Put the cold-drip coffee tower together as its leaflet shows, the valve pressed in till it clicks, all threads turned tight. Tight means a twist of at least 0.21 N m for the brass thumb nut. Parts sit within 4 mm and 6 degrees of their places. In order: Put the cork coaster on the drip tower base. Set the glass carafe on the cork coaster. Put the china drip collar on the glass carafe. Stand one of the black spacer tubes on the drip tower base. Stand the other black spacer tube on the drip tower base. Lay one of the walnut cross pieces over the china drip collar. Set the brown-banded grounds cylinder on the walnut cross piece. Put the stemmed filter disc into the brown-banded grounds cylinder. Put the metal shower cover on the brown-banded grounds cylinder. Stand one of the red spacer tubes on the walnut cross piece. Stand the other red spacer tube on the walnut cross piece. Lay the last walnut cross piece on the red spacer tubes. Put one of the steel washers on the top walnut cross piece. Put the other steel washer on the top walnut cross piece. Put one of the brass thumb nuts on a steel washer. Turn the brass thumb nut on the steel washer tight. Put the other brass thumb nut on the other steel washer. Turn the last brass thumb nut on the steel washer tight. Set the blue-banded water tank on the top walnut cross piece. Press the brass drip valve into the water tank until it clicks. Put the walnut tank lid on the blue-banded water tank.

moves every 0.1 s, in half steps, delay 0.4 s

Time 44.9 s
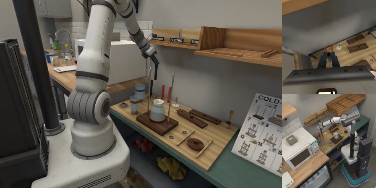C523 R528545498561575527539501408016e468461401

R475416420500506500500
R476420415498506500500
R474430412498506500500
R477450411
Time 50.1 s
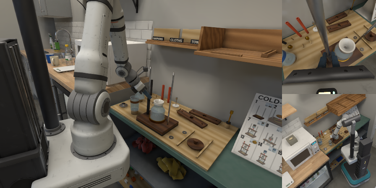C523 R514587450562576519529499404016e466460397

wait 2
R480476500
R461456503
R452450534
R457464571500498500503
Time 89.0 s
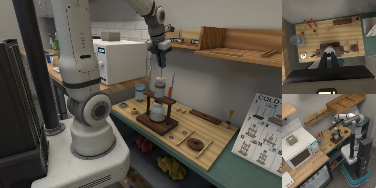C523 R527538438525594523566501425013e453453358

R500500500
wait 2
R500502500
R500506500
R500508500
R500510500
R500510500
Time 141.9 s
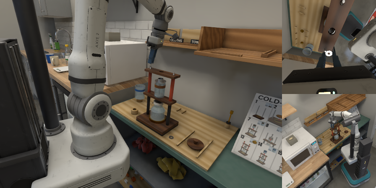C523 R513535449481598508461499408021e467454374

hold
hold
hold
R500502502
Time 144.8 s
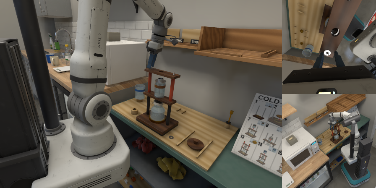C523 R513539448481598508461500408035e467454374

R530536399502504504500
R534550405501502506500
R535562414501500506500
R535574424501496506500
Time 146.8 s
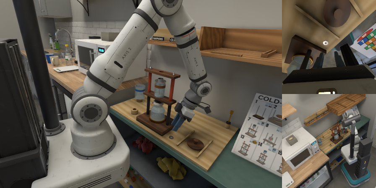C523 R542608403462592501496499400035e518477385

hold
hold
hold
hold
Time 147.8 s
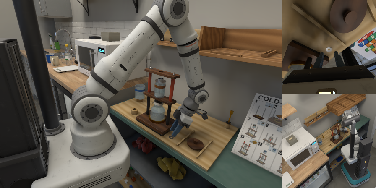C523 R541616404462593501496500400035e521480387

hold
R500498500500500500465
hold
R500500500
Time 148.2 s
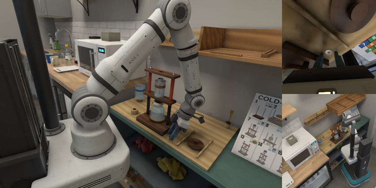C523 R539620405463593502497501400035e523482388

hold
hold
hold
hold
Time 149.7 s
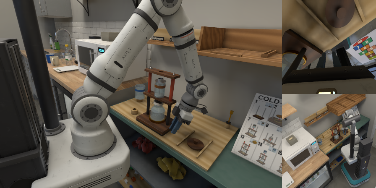C523 R539602396466594497513501401021e507468379

R466398494500462500500
R467400504500460500500
R470402518500460502500
R472404531498462502500
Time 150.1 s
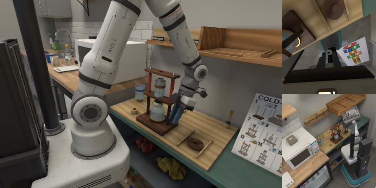C523 R535584389470595490535501406021e492460374

R480408546498462502500
R487412557498462504500
R498418568498462504500
R509426578498462504500
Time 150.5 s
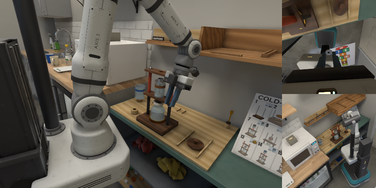C523 R529564389475595482559501419021e473454369

R526436584498464504500
R540448583498466504500
R551466577498470504500
R555486565498474502500
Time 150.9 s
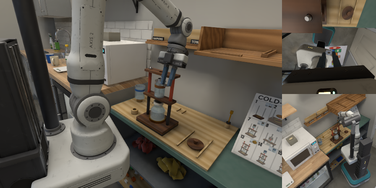C523 R526546400479594474578500438021e466453368

R545510542498482502500
R530524522498488500500
R513522508
hold
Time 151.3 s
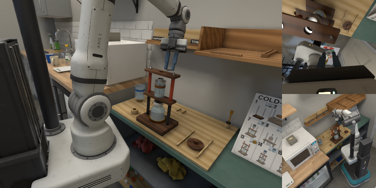C523 R534534417485593467592501460021e476456378

hold
hold
hold
hold
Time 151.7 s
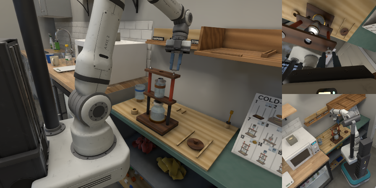C523 R539537422487593465594501467021e479457382

hold
R500502500
R498506498500500502500
R498510498
R500512498
R500512500
R500510500
R500510500
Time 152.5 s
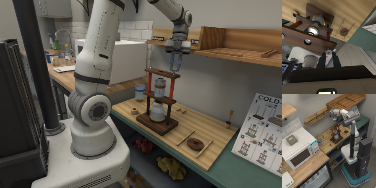C523 R539538422487593465594501467021e480458382

R500510500
R500510500
hold
hold
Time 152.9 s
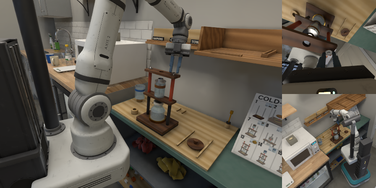C523 R539541422486593465594501467021e480458383

hold
R500500500500500500514
hold
hold
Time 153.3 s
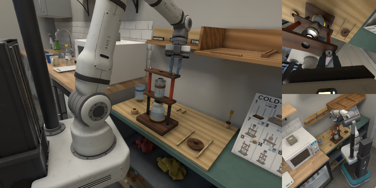C523 R539542422487593465594501467021e480458383

hold
hold
hold
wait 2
R504482519
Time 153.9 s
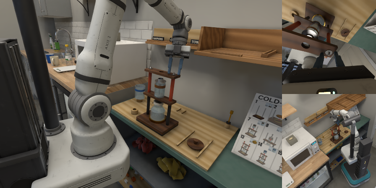C523 R539542422487593465594501467035e480458383

R507466543
R507472577
R500494599500500500503
R491516610
R481530608
R470544601
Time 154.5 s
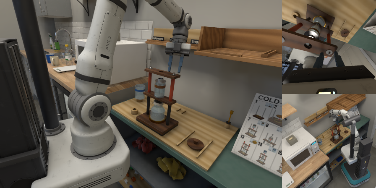C523 R539538427487593465594501467035e483459387

R464558594502502500500
R465572586508508497500
R472584581517514494500
R481592576523518491500
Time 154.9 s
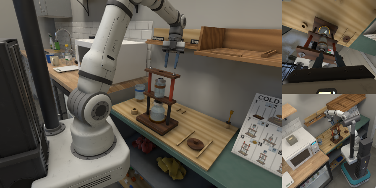C523 R537542448487593465594501467038e487466400

R491596575526518487500
R505598573528518485500
R514598570530518484500
R524598569528514483500
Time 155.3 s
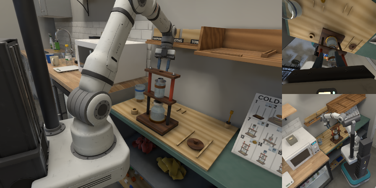C523 R531554464487594470593501463038e488470408

R528596568524510485500
R534596565515506490500
R537594561
R537590557
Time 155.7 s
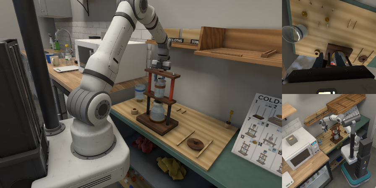C523 R530574478493599488587500452038e490474414

R536586553
R529574540
R523560527
R512534514
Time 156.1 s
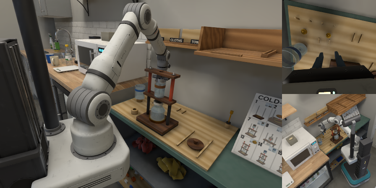C523 R537595493499600499585500447038e497488428

hold
hold
hold
hold
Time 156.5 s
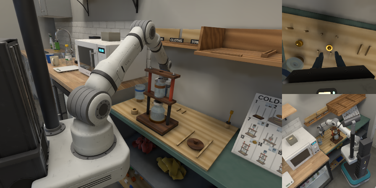C523 R542608500500600499585500447038e501498434

hold
hold
R500516498
R500532498
R500544498
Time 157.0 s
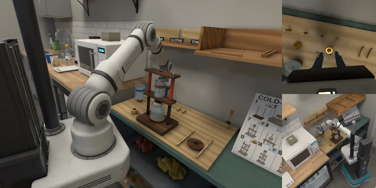C523 R542610501500600500585500447038e501499434

R500544500
R500538500
R500528500
R500514500
hold
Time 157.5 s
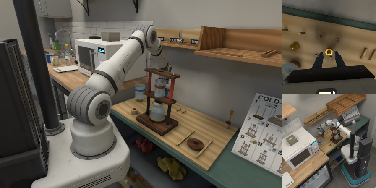C523 R542616500500600500585500447038e503503436

R500498500502500500500
R500500500502500500477
hold
hold
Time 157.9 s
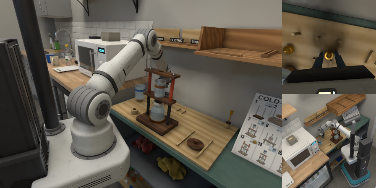C523 R542621500500600500585500447038e503505437

hold
hold
hold
R498478498
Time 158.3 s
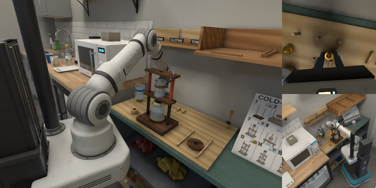C523 R542621500500600501585501447028e503505437

R497454496
R488426484
R475412471
R468402462
R465398459
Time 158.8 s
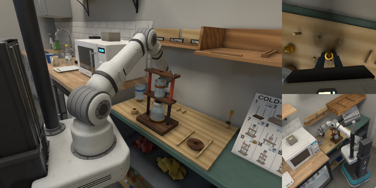C523 R542617500500600501585501447027e502502436

R465398459
R465396459
R465394459
R465394459
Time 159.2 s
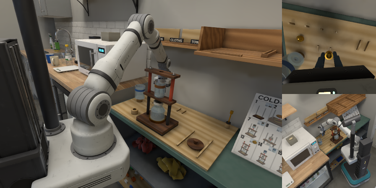C523 R537598494500600501585501447027e496487427

R466396462
R468396462500500500500
R469396460500502500500
R469396456500504500500
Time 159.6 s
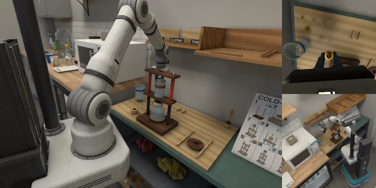C523 R530578485500600501585501447027e488473415

R470400450
R471404442
R468414430498500502500
R467424421
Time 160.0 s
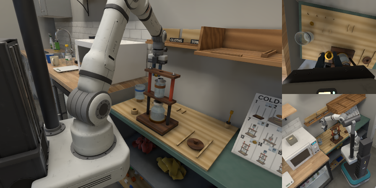C523 R525559478500600501585501447027e482466405

R467446419
R471466422
R479496441
R486516462
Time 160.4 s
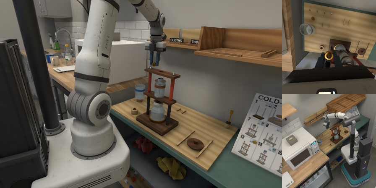C523 R519541466500600501584501446027e474458390

R494518483
hold
hold
hold
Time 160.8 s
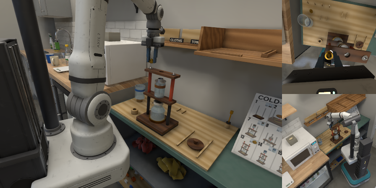C523 R514536452500600501584501446027e466454376

hold
hold
R500500500
hold
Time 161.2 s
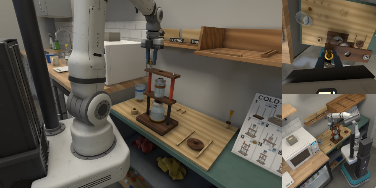C523 R513538451500600501584501446027e465454374

hold
R500502500
R500504498
R500508498
R498510498
R498510500
R500510500
R500508500
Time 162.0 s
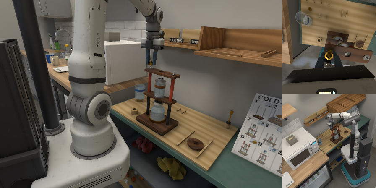C523 R513538451500600501584501446027e465454375

hold
R500500500
hold
hold
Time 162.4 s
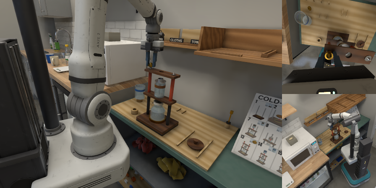C523 R513540451500600501584501446027e465454375

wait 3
R500500500500544500500
R500500500500590500500
R500500500500614500500
R500500500500614500500
R500500500500616500500
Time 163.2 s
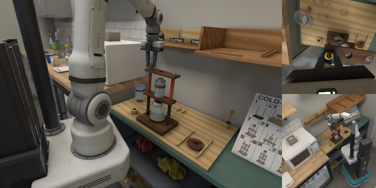C523 R513541451500600501583501445027e465454375

R500500500500616500500
R500500500500616500500
R498500500500616500500
R498500500500616500500
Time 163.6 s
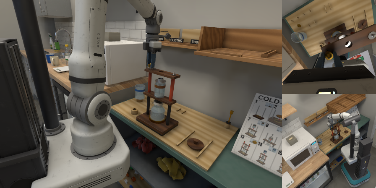C523 R513541451500600501531500405027e465454375

R498500500502616502500
R498500500502616502500
R498500500500616502500
R498500500500614500500
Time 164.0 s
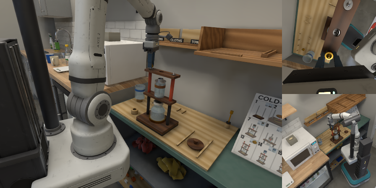C523 R513541451500600500453500412027e465454375

R498500500500608500510
R498500500500572502509
hold
hold
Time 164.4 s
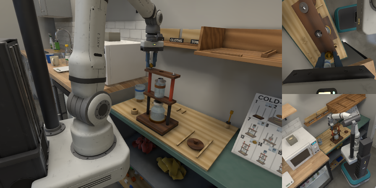C523 R513541451500600500404500472027e465454375

R500500500500492500500
R502500500500456498500
R502500500500416498500
R500498500500392500500
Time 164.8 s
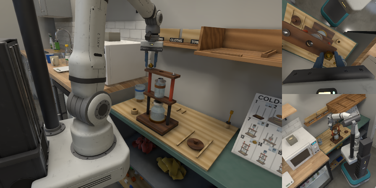C523 R513541451499600500403499523036e465454375

R500498500500386500500
R500500500500384500500
R500500500500384500500
R500500500500386500500
